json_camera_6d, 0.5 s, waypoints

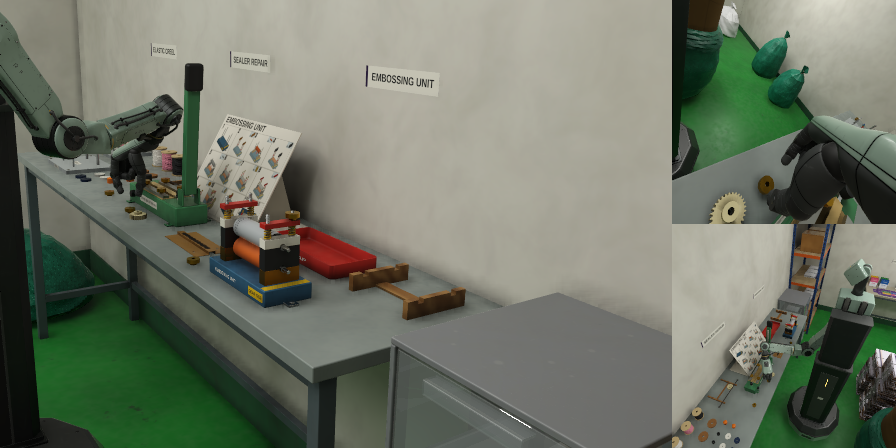R -585 -98 2053, -3 96 27, -91 -14 40, 26, tips 19 25 149, 20 88 150, 8 53 90, -13 49 80. Base. Camera 534, 3 -96 -26
{"arm": {"position": [-0.585, -0.098, 2.053], "rotation": [-0.423, 0.230, -0.876, -0.906, -0.144, 0.399], "gripper": 0.026, "thumb": [0.019, 0.025, 0.149], "index": [0.020, 0.088, 0.150], "middle": [0.008, 0.053, 0.090], "ring": [-0.013, 0.049, 0.080]}, "base": [0.000, 0.000, 0.000]}

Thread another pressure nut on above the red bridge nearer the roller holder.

{"arm": {"position": [-0.587, -0.052, 2.064], "rotation": [-0.472, 0.221, -0.854, -0.881, -0.147, 0.449], "gripper": 0.026, "thumb": [0.019, 0.025, 0.149], "index": [0.020, 0.087, 0.150], "middle": [0.008, 0.052, 0.089], "ring": [-0.013, 0.049, 0.080]}, "base": [0.000, 0.000, 0.000]}
